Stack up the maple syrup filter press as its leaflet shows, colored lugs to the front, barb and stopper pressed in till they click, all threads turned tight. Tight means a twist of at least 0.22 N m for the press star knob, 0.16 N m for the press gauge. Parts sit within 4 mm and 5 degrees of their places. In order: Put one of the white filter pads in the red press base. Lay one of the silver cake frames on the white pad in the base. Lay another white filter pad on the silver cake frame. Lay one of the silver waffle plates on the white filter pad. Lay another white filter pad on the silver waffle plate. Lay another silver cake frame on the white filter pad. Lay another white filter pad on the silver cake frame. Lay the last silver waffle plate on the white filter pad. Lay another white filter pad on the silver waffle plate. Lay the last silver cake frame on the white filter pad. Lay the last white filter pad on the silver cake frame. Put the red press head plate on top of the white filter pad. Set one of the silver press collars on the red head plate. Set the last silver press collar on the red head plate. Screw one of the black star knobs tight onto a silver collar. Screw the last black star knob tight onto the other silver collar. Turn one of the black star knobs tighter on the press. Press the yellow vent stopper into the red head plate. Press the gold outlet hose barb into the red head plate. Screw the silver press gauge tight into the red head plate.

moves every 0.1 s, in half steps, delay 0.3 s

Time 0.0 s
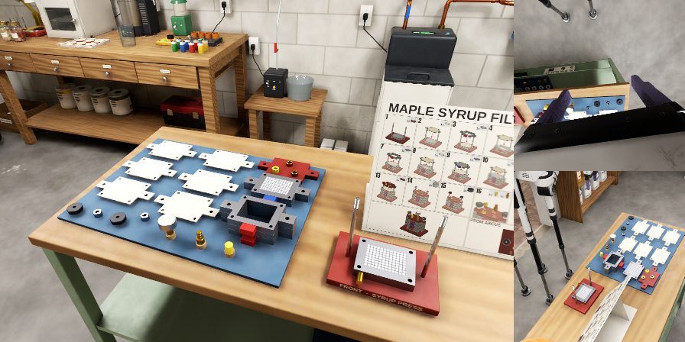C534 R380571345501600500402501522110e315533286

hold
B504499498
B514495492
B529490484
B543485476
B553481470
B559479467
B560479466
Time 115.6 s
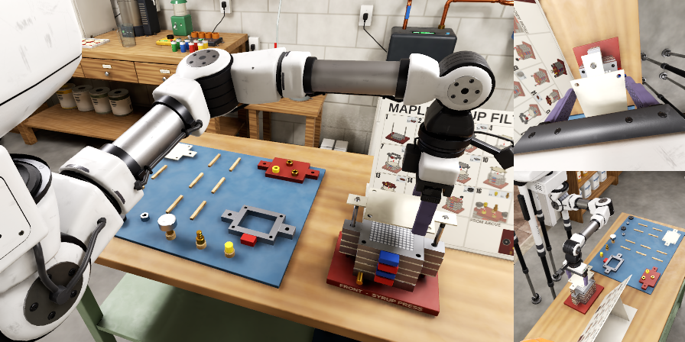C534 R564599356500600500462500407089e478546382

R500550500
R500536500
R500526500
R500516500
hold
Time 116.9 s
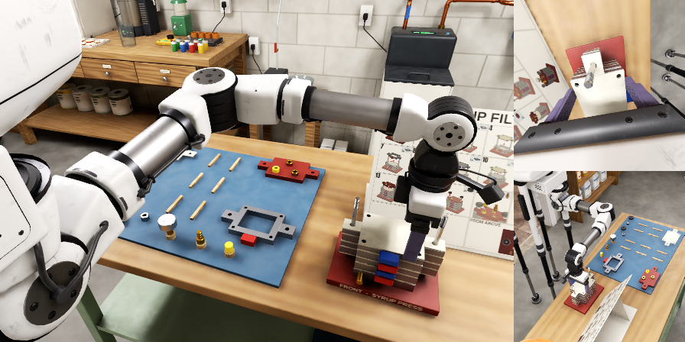C534 R564614356500600500462500407089e478554384

hold
hold
R500484500
R500462500
R498432501
R493410503
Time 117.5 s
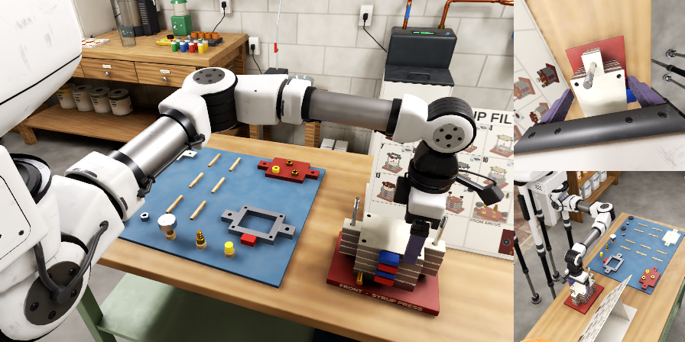C534 R564615356500600500462500407100e478554384

R472406515
R446418530
R421448544
R407480551498500501500
R398504557
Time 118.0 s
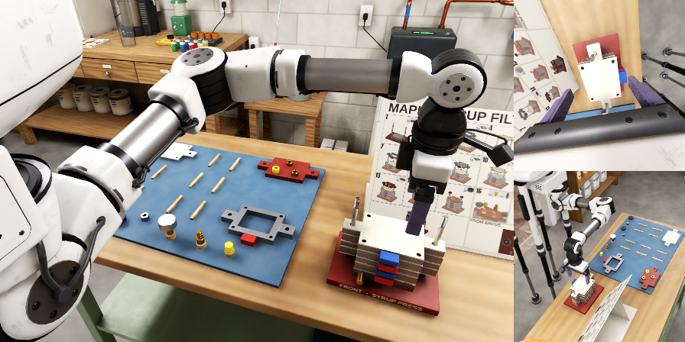C534 R561596358500600501462501407100e476546383

R397518557
R399528554
R403536552
R407546551e403534515
R409556552
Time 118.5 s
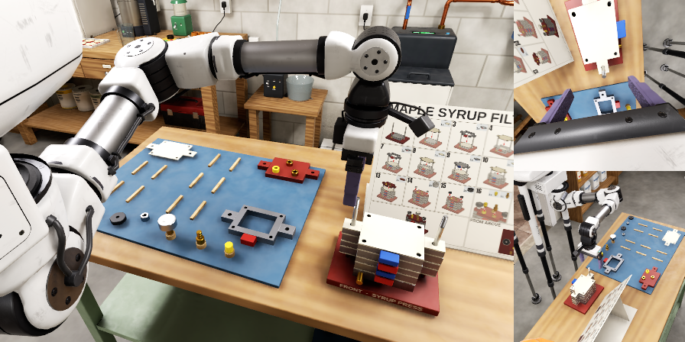C534 R537593371501600500462500407100e452543391

R414566547
R417572545501500502500
R427574539
R438574533
R458564524
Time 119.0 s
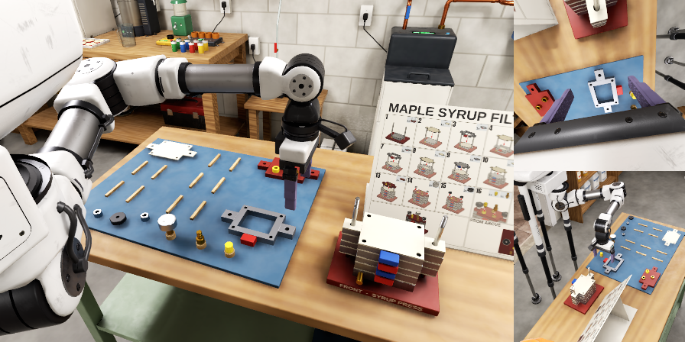C534 R514607383501600500462500407100e427551394

R476552514
R491532504
hold
R500502500
hold
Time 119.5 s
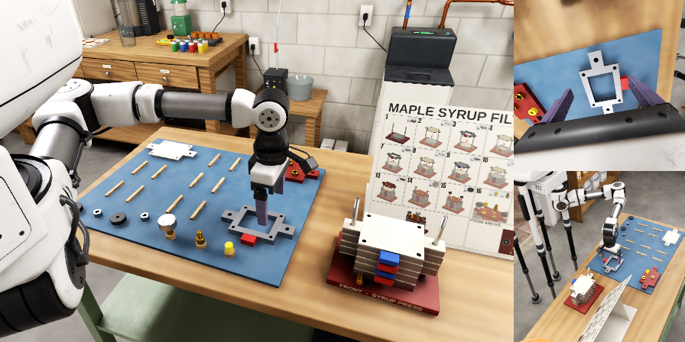C534 R503622390500600500462500407100e413559393

hold
R498516501
R498532501
R497544499
R498542501
R497538499
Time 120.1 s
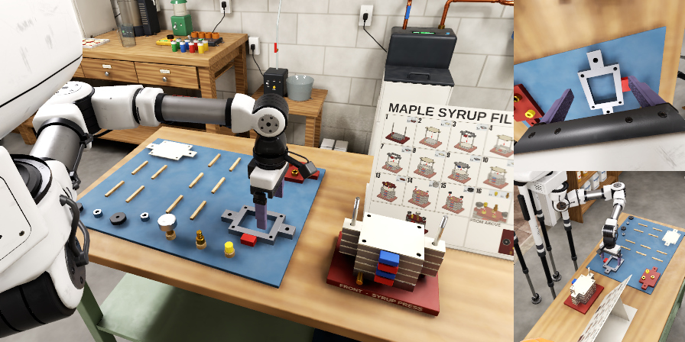C534 R502625390500600500462500407100e413561393

R498532501
R500530500
R500526500
R500516500
hold
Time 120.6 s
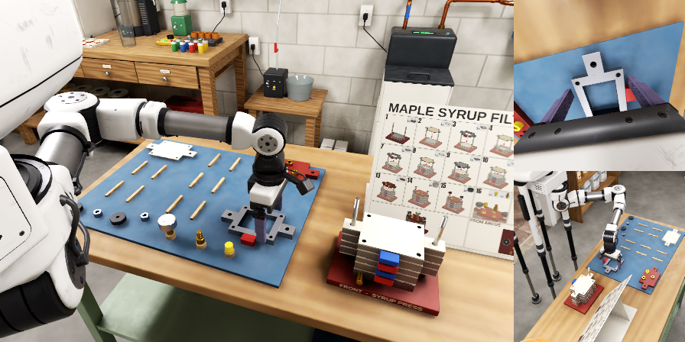C534 R502635390500600500462500407100e412565394

hold
R500500500500500500478
hold
hold
hold
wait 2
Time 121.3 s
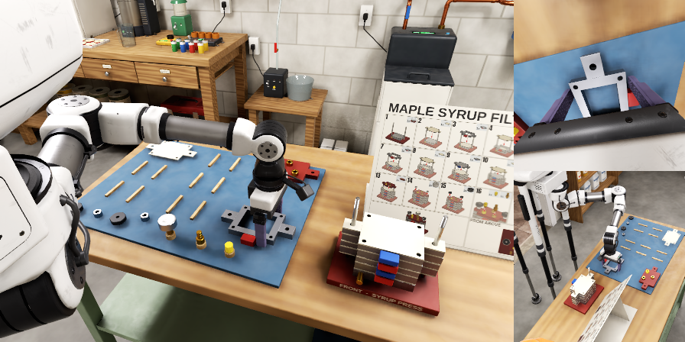C534 R502638390500600500462500407100e413567394

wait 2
R500478500
R500454500
R500422500e499466498
R499404498e501460497
R500390500
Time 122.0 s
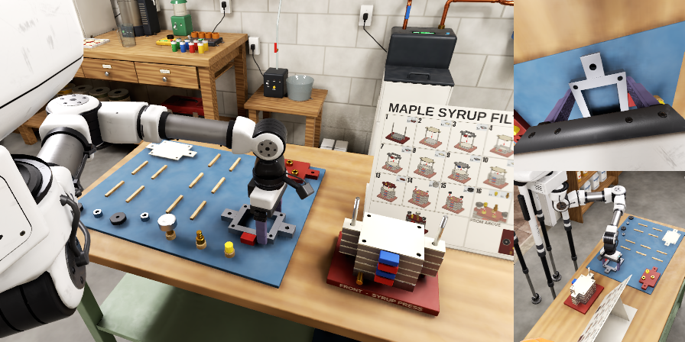C534 R502635390500600500462500407089e413567394

R502386499
R504384498
R510386493
R530398484
R554416470
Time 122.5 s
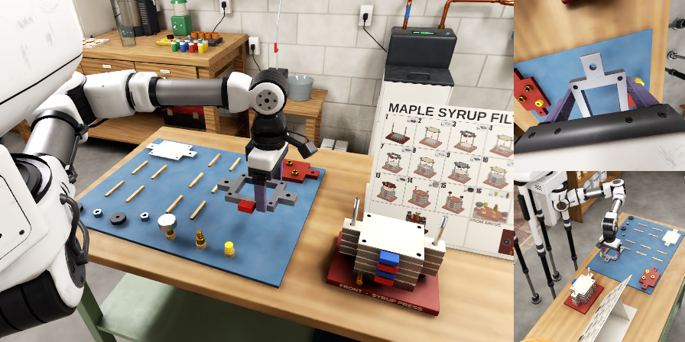C534 R502607390500600500462500407089e412553392

R580448458
R596474450
R602492445500502500500
R602498445
R601498446
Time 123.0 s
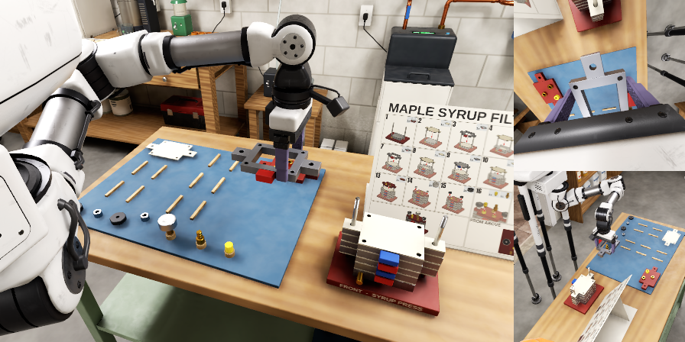C534 R514590383500600500462500407089e423543392

R601498446
R600498444
R598500445
R593498449
R583500456
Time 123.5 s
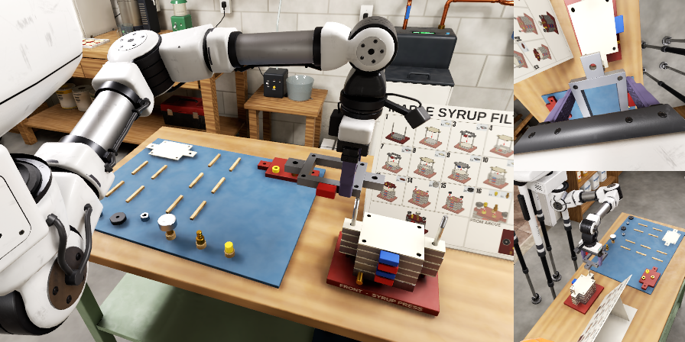C534 R540590370499600500461500408089e450540391

R567504464
R551512472
R534520482
R520524491
R509518496
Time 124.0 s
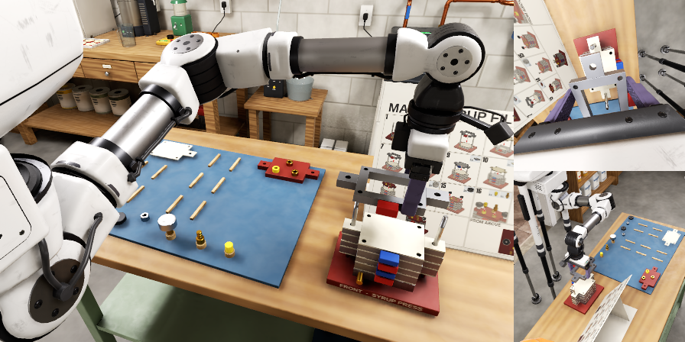C534 R561591358499600500461500408089e473540383

hold
hold
R498498501
hold
hold
R500502500
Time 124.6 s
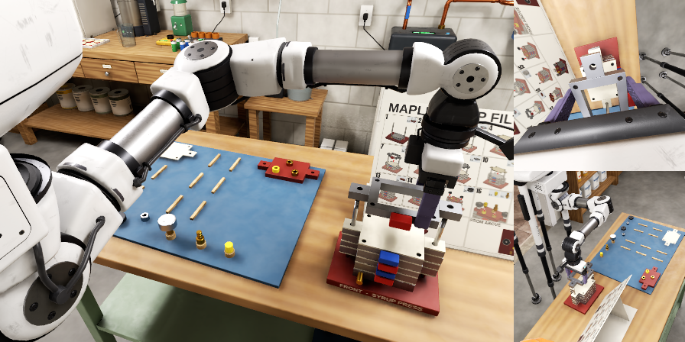C534 R565595356500600500461500408089e478543381

R500504500
R500506500
R498506501
R498506501
R500504500
R500502500
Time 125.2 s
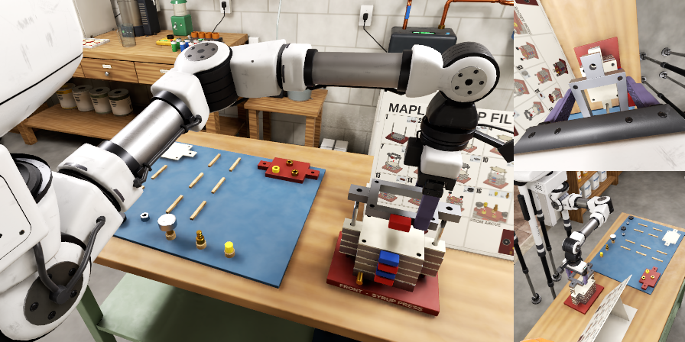C534 R565596356500600500461500408089e478543381

hold
hold
hold
R500514500
R500532500
R500550500
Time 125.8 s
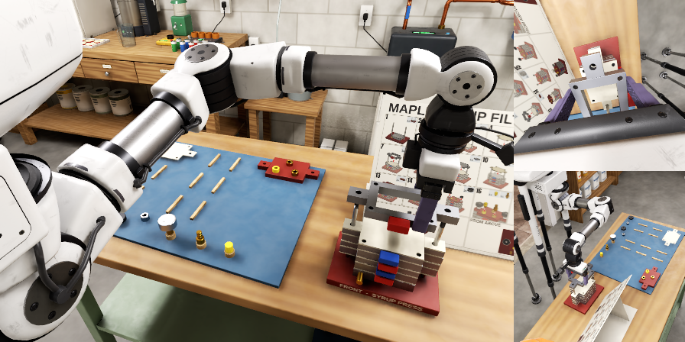C534 R564597357500600500461500408089e478544381

R500554500
R500550500
R500538500
R500526500
R500518500
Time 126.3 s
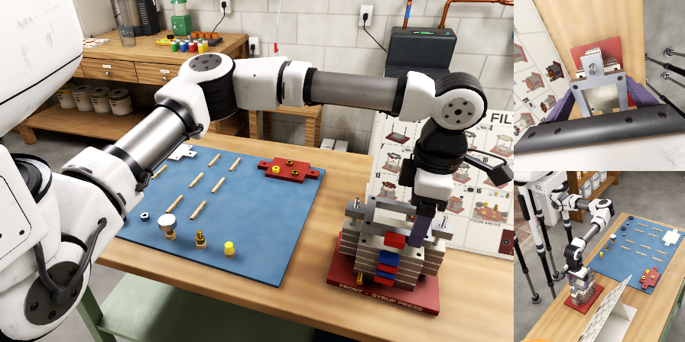C534 R564607356500600500462500408089e478548382

R498510501
hold
hold
R500500500
hold
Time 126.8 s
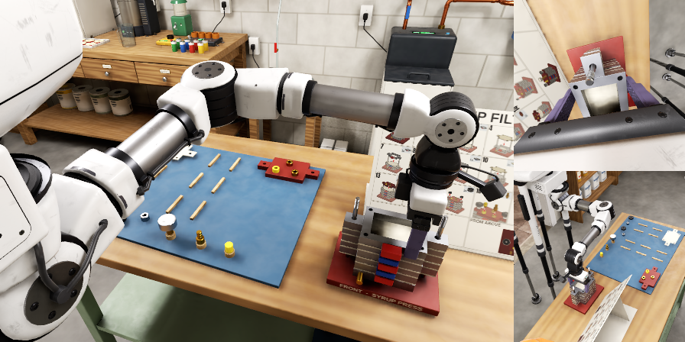C534 R564613356500600500462500408089e478551383

R500500500500500500510
hold
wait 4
R500488500
R500466500
R496436502
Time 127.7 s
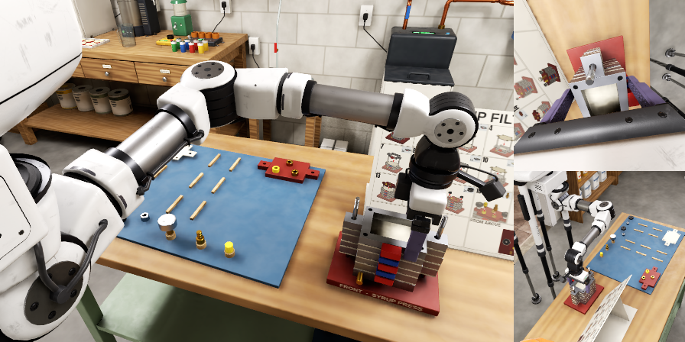C534 R564613356500600500462500408099e478551383

R491412509
R473408524
R450426548
R429454569e424486531
R418482579
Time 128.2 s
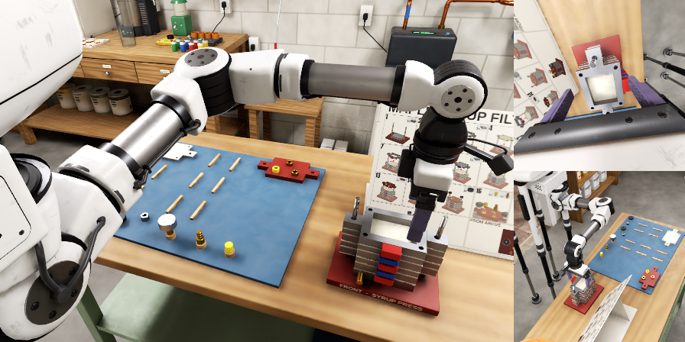C534 R563599358500600500462500408099e477546382

R414500580
R412508581
R411508584
R411512584
R413516583
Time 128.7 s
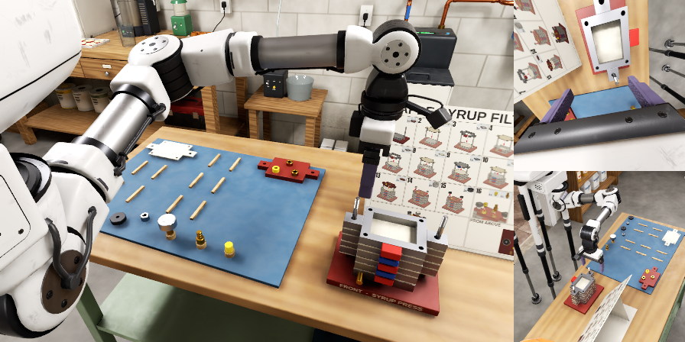C534 R545592375500600500462500408099e458542389

R412518581
R413520583
R412522581
R414522580
R414524580
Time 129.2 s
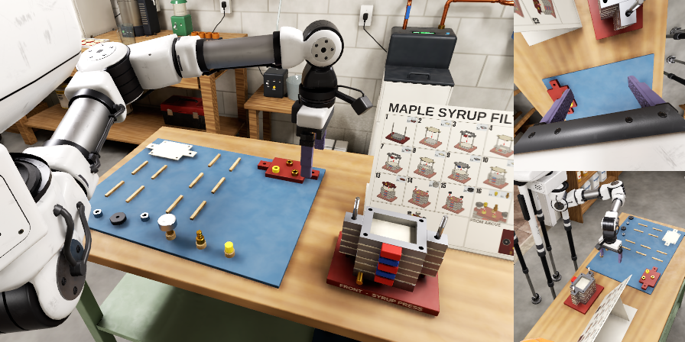C534 R523595396501600500462500408099e435545394

R413524583
R412524581
R412522581
R414522580501500502500
R414522580
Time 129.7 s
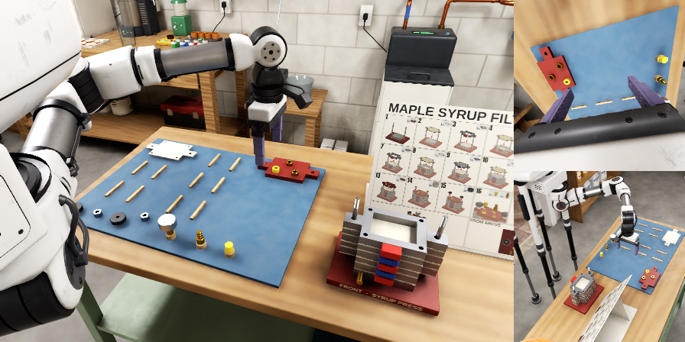C534 R501601416501600500461500408099e416549393

R414524580
R412524581
R412522581
R414522580
R414522580
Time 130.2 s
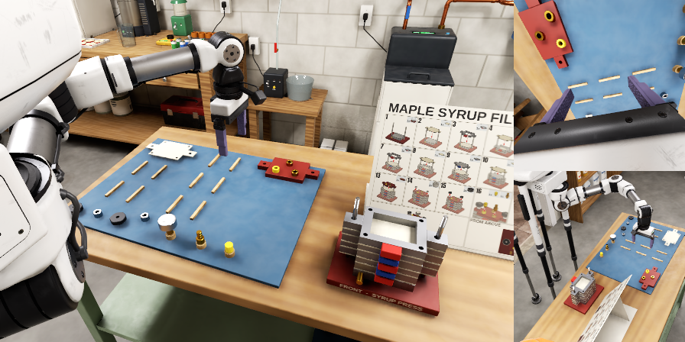C534 R479607437500600500461500408099e403553390

R414524580
R414522580
R414522580
R416522579
R419528576500498500500
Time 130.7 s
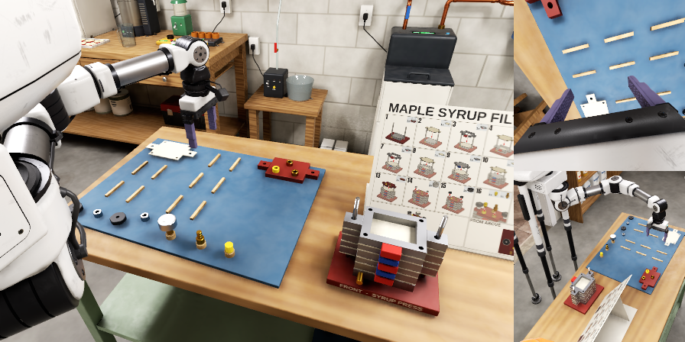C534 R457612457500600500461500408099e399557388

R427536570
R443540553501500502500
R467542533
R487530515
R498516505
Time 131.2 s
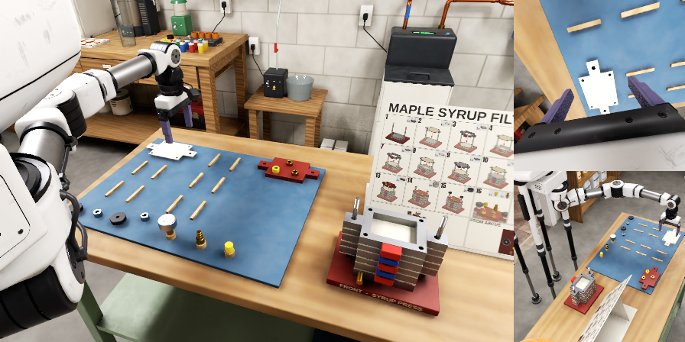C534 R437620476501600500462500407099e405562391

hold
hold
hold
R501518502
R501538502
R501548502
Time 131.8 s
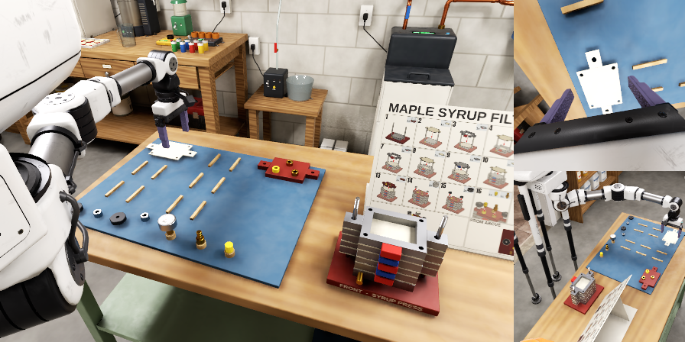C534 R434625479500600500462500408099e408565392

R499542503
R500536500
R500532500
R500520500
hold
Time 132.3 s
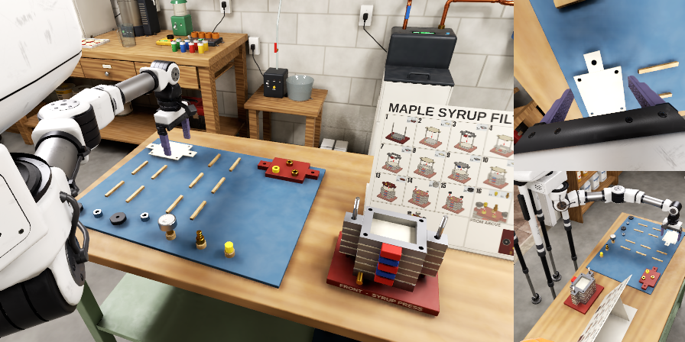C534 R434633479500600500462500408099e409569393

hold
hold
R500500500500500500481
hold
hold
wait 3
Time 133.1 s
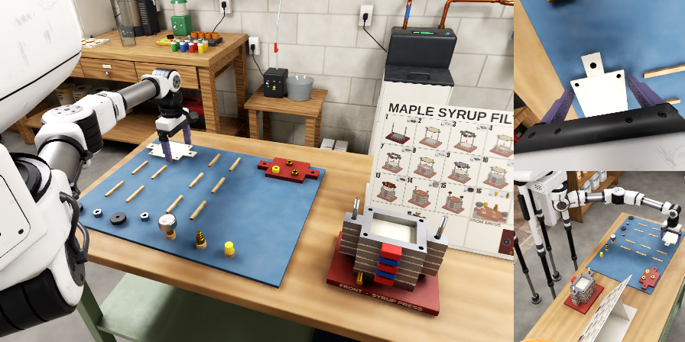C534 R434637479500600500462500408099e409571393

hold
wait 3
R500478500
R502454499
R509424491
R520414482
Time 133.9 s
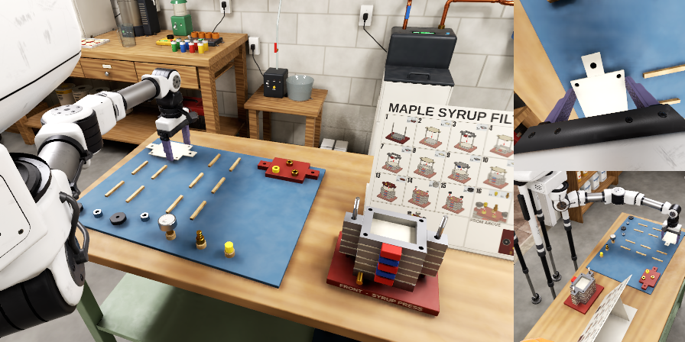C534 R434637479500600500462500408089e409571393

R539420462
R561442442
R577460428e468482488
R581470424e475490490
R583474423
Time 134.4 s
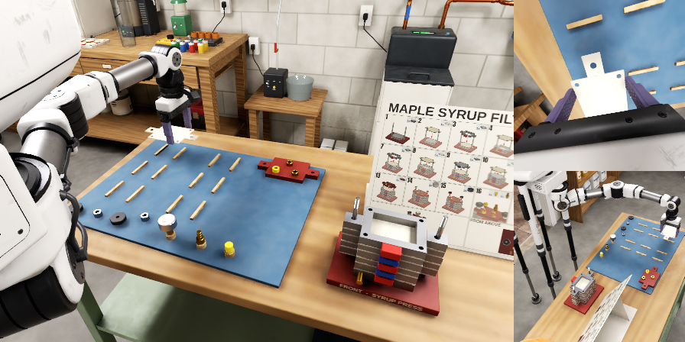C534 R440619474500600501462501408089e405562391

R583476423
R585476422
R585476422
R585474422
R583474423
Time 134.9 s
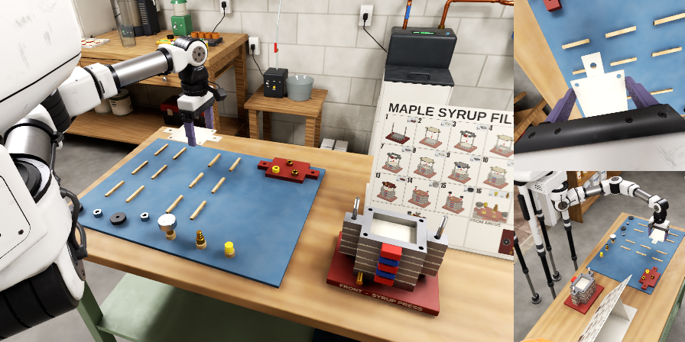C534 R460612455500600501462500408089e399558389

R583476423
R583476423
R585474422
R582474421
R582476421
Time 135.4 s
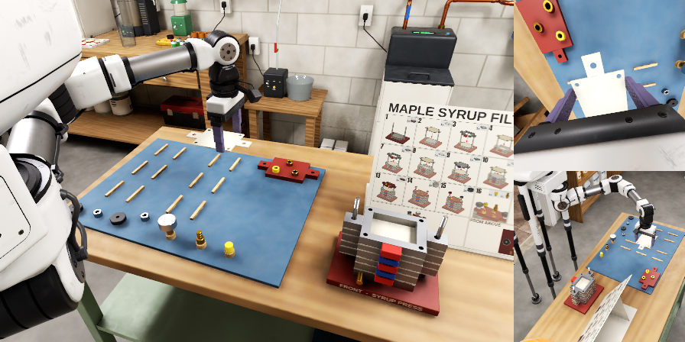C534 R481605435500600500462500408089e403554390

R583476423
R583474423
R583474423
R582474421
R582476421
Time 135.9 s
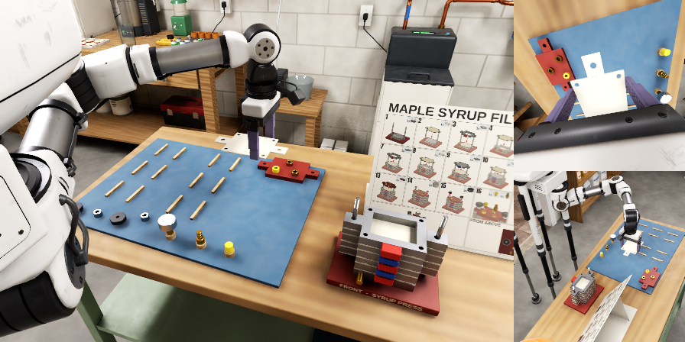C534 R502599416499600500462500408089e414549392

R582478421
R585482422
R585486422
R584490421
R584492421501500497500
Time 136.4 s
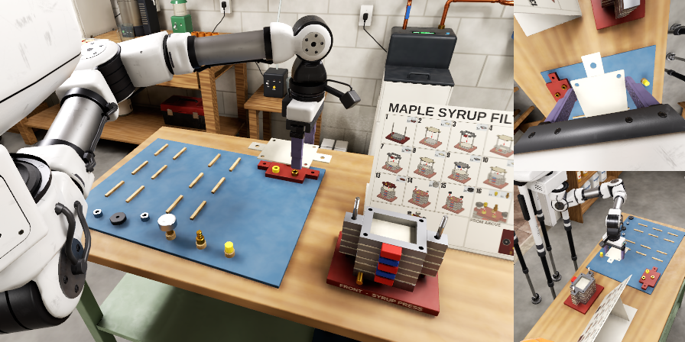C534 R522593396499600500462500408089e431544393

R584494421
R584498421
R584500421
R580500425
R571502431
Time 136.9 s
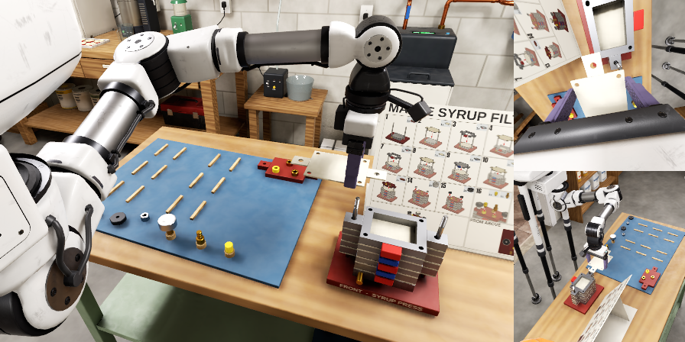C534 R543591376500600500462500408089e453541390

R558506444
R545512459
R529522473
R518528483
R507520492
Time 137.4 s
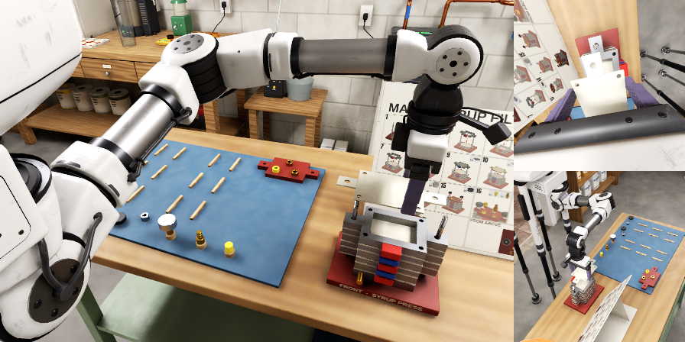C534 R561592359500600500462500408089e473540383

hold
R500500500
hold
hold
R500504500
R500508500
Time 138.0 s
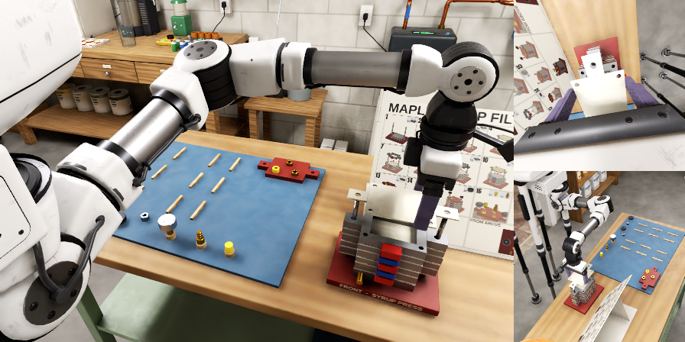C534 R564596356500600500462500408089e478542381

R500510500
R500508500
R500506500
R501506502
hold
R500502500
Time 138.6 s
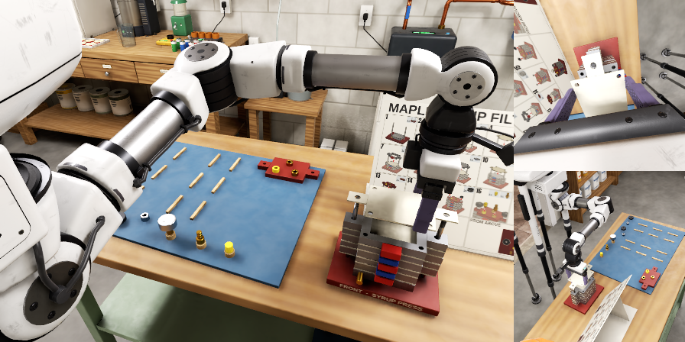C534 R564597356500600500462500408089e478543381

hold
hold
hold
R498518501
R498538501e499524507
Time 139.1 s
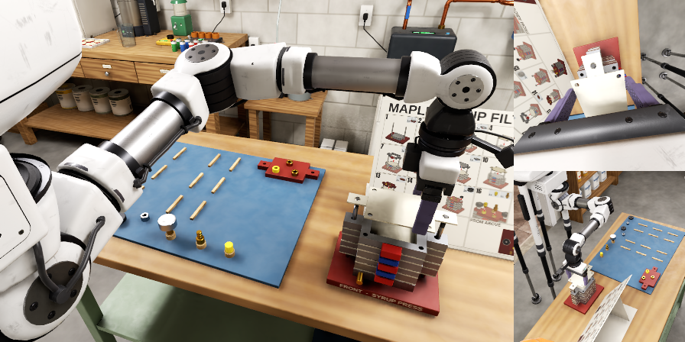C534 R564598356500600500462500408089e478544381

R498550501e500532509
R500546500
R500536500
R500526500
R498514501
hold
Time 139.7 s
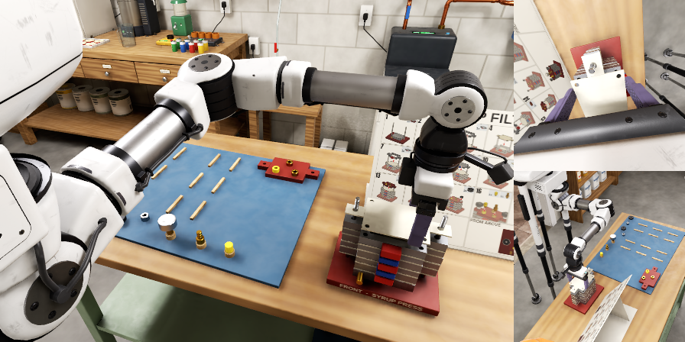C534 R564606356500600500462500408089e478548383

hold
hold
R500500500500500500511
hold
hold
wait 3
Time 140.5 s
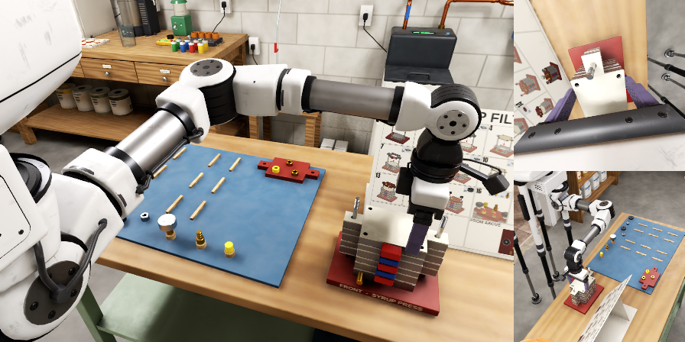C534 R564610356500600500462500408089e478550383

R500488500
R500466500
R497440508
R490418520
R478420542
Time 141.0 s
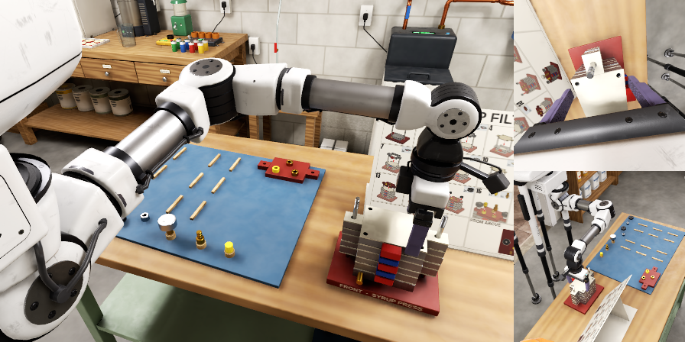C534 R564608356500600500462500408100e478550383

R463440571
R453470593
R447492604
R447506604
R447514604
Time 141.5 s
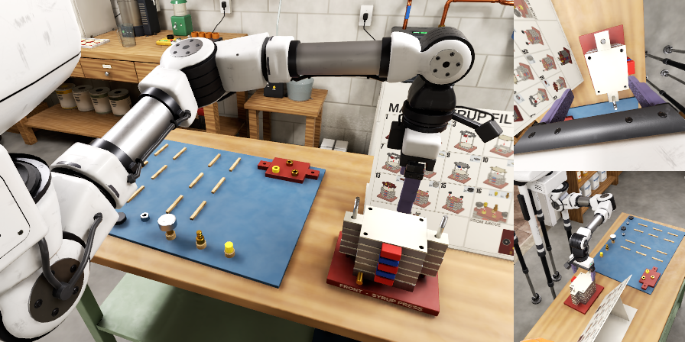C534 R559592367500600500462500408100e473542384

R447520604
R447526602501500502500
R448532600
R449536599
R450540601
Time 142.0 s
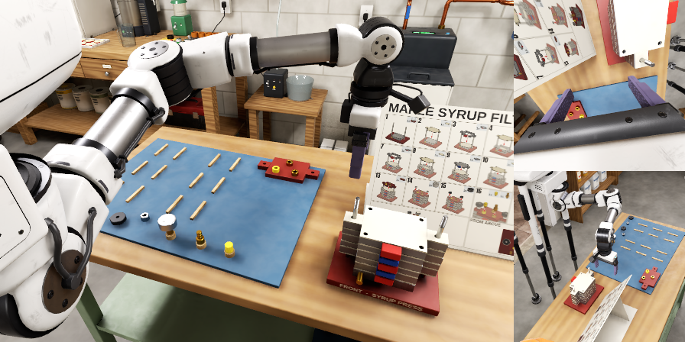C534 R546594393500600500462500408100e457544390

R451542598
R451544598
R450546596
R450546596
R450546596
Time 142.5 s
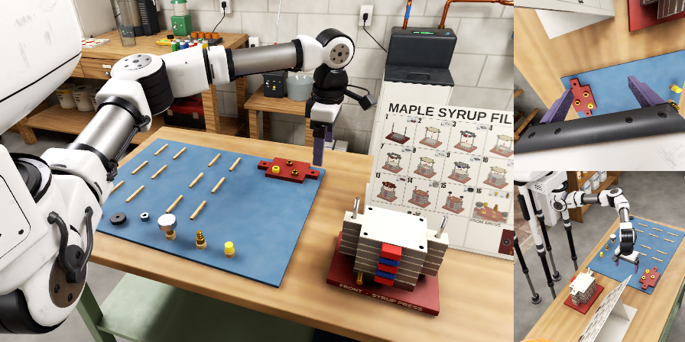C534 R533604418500600500462500408100e447550394

R454548590
R460552579
R470554558
R483548534
R492532517
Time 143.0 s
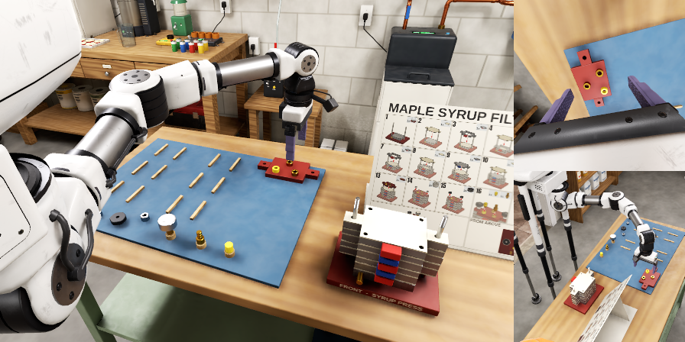C534 R521616441500600500462500408100e444557395

R498514505
hold
hold
hold
R500516500498498501500
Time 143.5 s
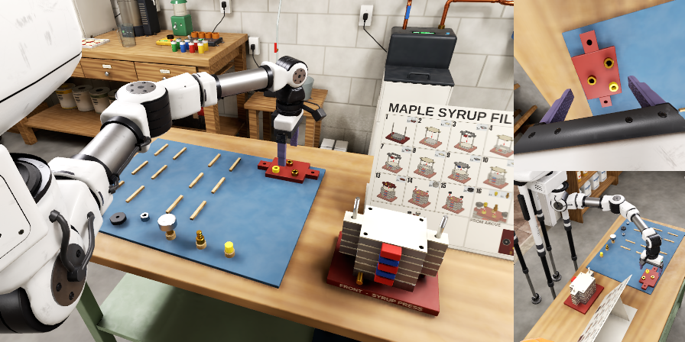C534 R518624448500600500462500408100e445562396

R500532500
R502542499500496500500
R501540502
R501536502
R500534500
R500528500
